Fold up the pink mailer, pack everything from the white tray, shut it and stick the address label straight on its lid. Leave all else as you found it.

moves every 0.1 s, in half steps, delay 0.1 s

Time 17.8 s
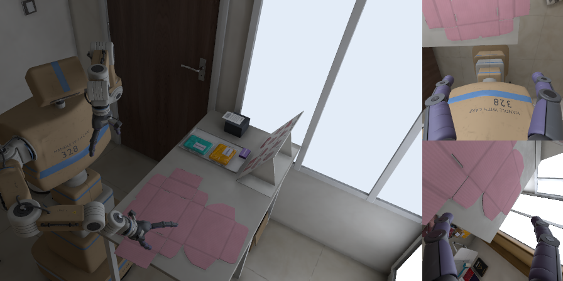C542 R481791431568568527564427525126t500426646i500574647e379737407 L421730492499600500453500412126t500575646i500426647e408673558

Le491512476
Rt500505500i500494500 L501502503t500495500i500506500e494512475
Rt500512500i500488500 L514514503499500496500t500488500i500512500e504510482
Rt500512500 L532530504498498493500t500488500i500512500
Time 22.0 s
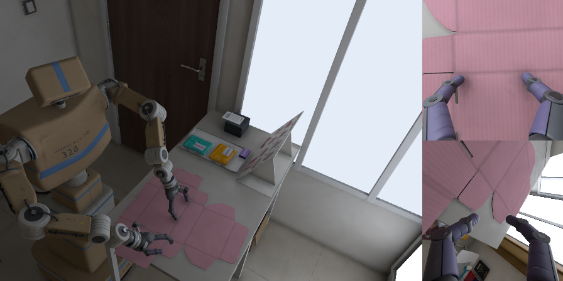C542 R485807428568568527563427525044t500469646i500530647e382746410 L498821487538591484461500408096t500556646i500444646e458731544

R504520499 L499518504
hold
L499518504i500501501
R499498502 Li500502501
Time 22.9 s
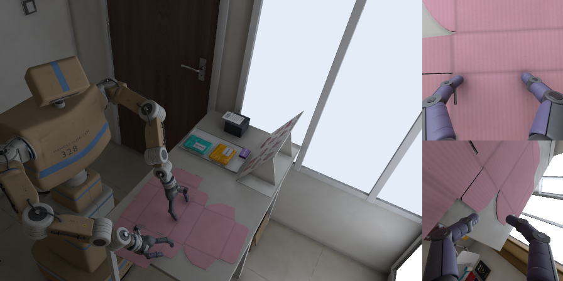C542 R486810428568568527563427525044t500469646i500530647e384748412 L498821486538591483460500408096t500556646i500443646e459731544

hold
Lt500502501
R499496502 Li500504502
hold
R501506503 L499520504
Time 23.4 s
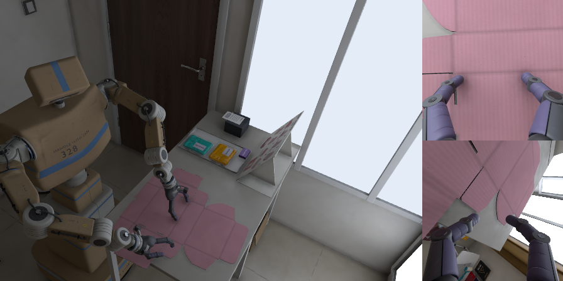C542 R486810428568568527563427525044t500469646i500530647e384748412 L498821487538591484461500408096t500556646i500443646e459731544

R501526503 L499522504
R501536504 L499524504
R503532505 Lt500502500i500504501
R503518509
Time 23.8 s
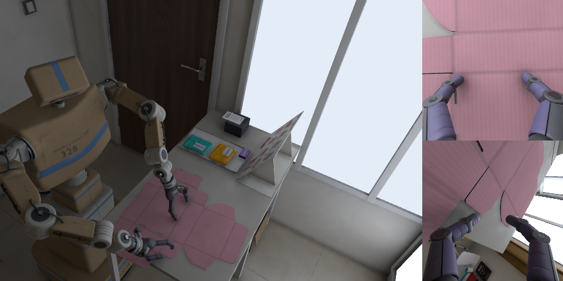C542 R486816428568568527563427525044t500469646i500530647e385752414 L498821487538591484461500408096t500556647i500443647e459731544

R506506515
R508502522
R508500522 Lt500501500
R508500522t500497501
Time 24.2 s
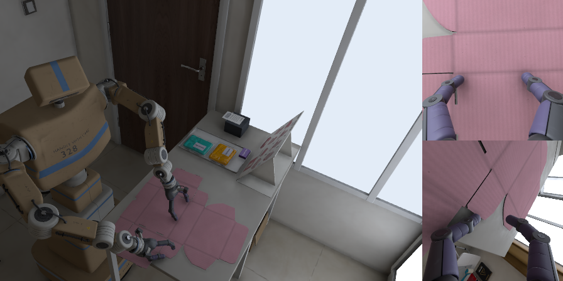C542 R487817430568568526563427525042t500471645i500530647e386752415 L498821487538591484461500408096t500556646i500444646e459731544

Li500505502
R504498518t500498501
R504494518
R504484520 Lt500502500i500506502
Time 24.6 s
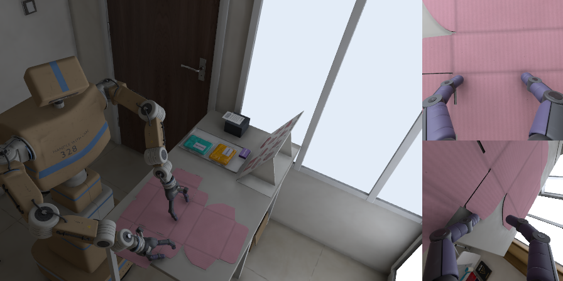C542 R488817430568569525563427526045t500468646i500530647e387752415 L498821486538591484461500408096t500556646i500443646e459731544

R503474522 Lt500502500
R506462525t500504500
R509456530t500506500e506476500 Li500506502
R513456538t500508499 Lt500502501
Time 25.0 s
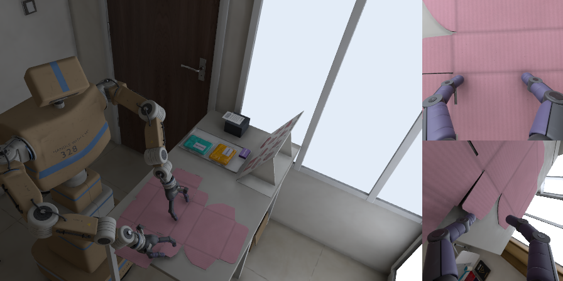C542 R488811431568569525564427527051t500462647i500530647e387748414 L498821487538591484461500408096t500556646i500443646e459731544

R516460547t500510499
R511470535t500511499 Li500507502
R495492503 Lt500502500i500506501
R487516470t500503500 L496524501501502503500t500496500i500510501
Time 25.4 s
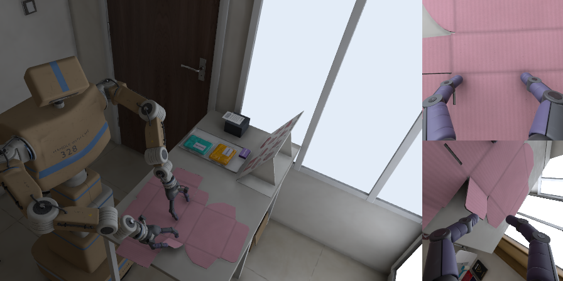C542 R489804436568569526563428527041t500473645i500530647e387744415 L498821487539591484461500408097t500555646i500442647e459731544

R480532451t500499500 Lt500490500i500516501
R480532458t500497500 Lt500488501i500519502
Rt500496501 Lt500492501i500517502
R497500497 L496522505t500495501i500514502
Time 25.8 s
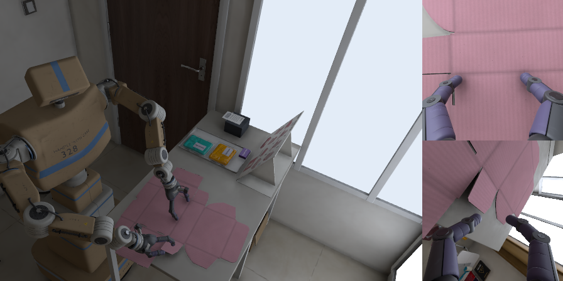C542 R486810427568568527563427525041t500472646i500530647e384748412 L498821486538591483461500408096t500554645i500441646e459731545

Rt500498500 Lt500497501i500511502
R499498502 Lt500498501i500509502
R504512506 Lt500499501i500508502
R508536513 Lt500501501i500506502
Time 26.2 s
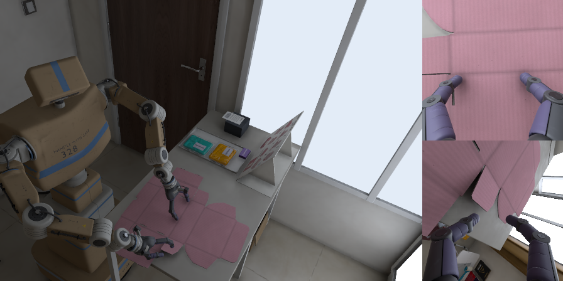C542 R486810427568568527563427525044t500470646i500530647e384749412 L498821486538591483461500408096t500554646i500441646e459731544

R513540525 Lt500503501i500503501
R519522538 Lt500504500i500502501
R520504542 Lt500505500
R515492539 Lt500506500
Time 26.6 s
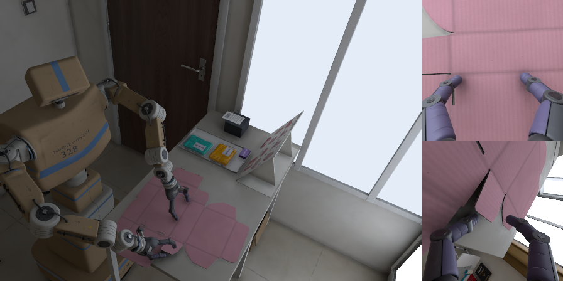C542 R489817433568568527563427525044t500469646i500530647e388752417 L498821487538591483461499408096t500554646i500441646e459731545

R509480530 Lt500506500
R509466522 Lt500507501i500503502
R511458525 Lt500508500
R513456532e514470509
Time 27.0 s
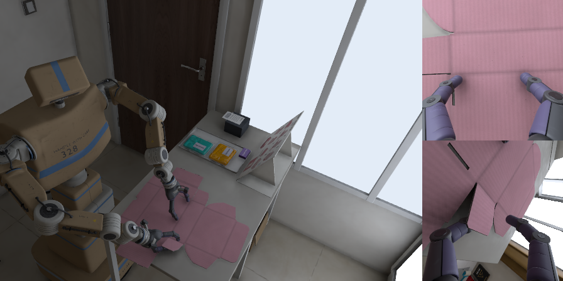C542 R492812438568568527563427525044t500469646i500530647e390750418 L498821487538591483461499408096t500554646i500442646e459731545

R515458543 Lt500509500i500503502
R519468551 Lt500509500
R523484556t500502500 Lt500510500
R525496557 Lt500510499
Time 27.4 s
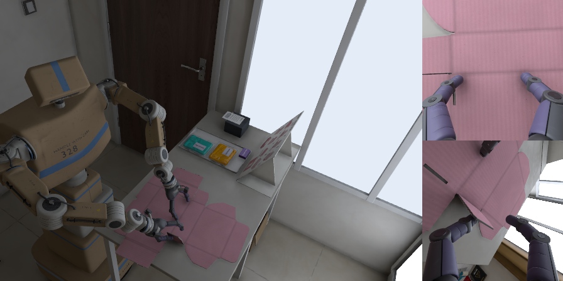C542 R495805448568568527563427525045t500468646i500530647e394746423 L498821487538591483461500408097t500556647i500442646e459731545

R520508553
R516518546t500502500
R513518532 Lt500503499
R507510517
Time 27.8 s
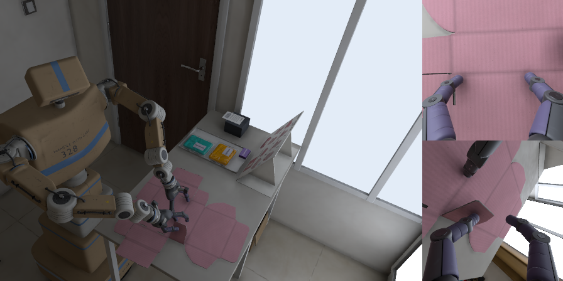C542 R500808458568568527563427525043t500470646i500530647e399748430 L498821487539591484461500408103t500562646i500442646e458731544

R496496492 Lt500501500i500503502
R482482465 Lt500500501i500504501
R470476444 L495512503t500494501i500508501
R460478436t500499500 L492494504t500489501i500514501
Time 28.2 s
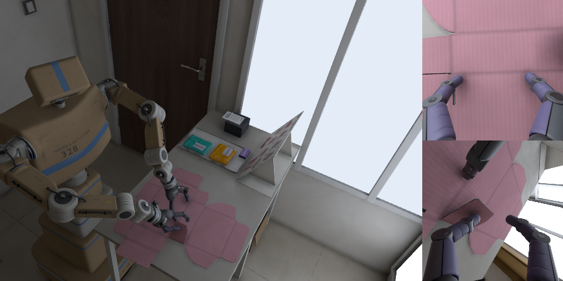C542 R498806454569568527563427525042t500471646i500530647e395747424 L498821487539591484461501408103t500562646i500442646e458731544

R445484437e449486437 L480480508t500486501i500518501
R430488445 L460474518i500514501e512476521
R416496461t500499500 L439478530t500505499i500490499e516480527
R408504484 L424488538t500508499e513482523
